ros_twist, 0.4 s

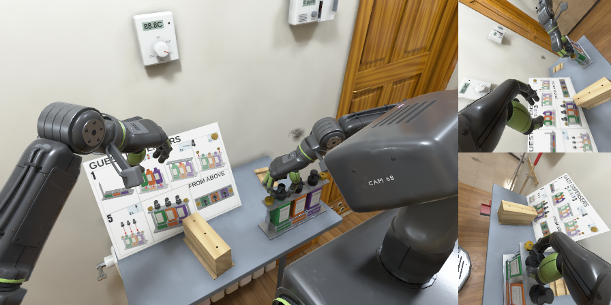R 400 -110 1048, -1 0 -100, 56 83 0, 23, tips 16 29 124, 23 66 125, 6 68 125, -10 41 57, -22 41 51. L 442 223 1268, 43 0 -90, -30 94 -14, 31, tips 15 -24 124, 24 -70 125, 6 -70 125, -10 -40 66, -21 -39 60. Base. Camera -63 295 1625, 73 -37 -58, -48 -87 -4

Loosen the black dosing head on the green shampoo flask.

right_twist: {linear: {x: 0.004, y: -0.003, z: 0.004}, angular: {x: 0.00, y: -0.01, z: 1.57}}
right_gripper: {position: 0.009}
right_thumb: {thumb_x: 0.000, thumb_y: 0.000, thumb_z: 0.000}
right_index: {index_x: 0.000, index_y: 0.000, index_z: 0.000}
right_middle: {middle_x: 0.000, middle_y: 0.000, middle_z: 0.000}
right_ring: {ring_x: 0.001, ring_y: 0.004, ring_z: -0.002}
right_little: {little_x: -0.001, little_y: 0.004, little_z: -0.001}
left_twist: {linear: {x: 0.000, y: -0.001, z: 0.000}, angular: {x: 0.00, y: 0.00, z: 0.00}}
left_gripper: {position: 0.032}
left_thumb: {thumb_x: 0.000, thumb_y: 0.000, thumb_z: 0.000}
left_index: {index_x: 0.000, index_y: 0.000, index_z: 0.000}
left_middle: {middle_x: 0.000, middle_y: 0.000, middle_z: 0.000}
left_ring: {ring_x: 0.000, ring_y: 0.000, ring_z: 0.000}
left_little: {little_x: 0.000, little_y: 0.000, little_z: 0.000}
cmd_vel: {linear: {x: 0.000, y: 0.000}, angular: {z: 0.000}}
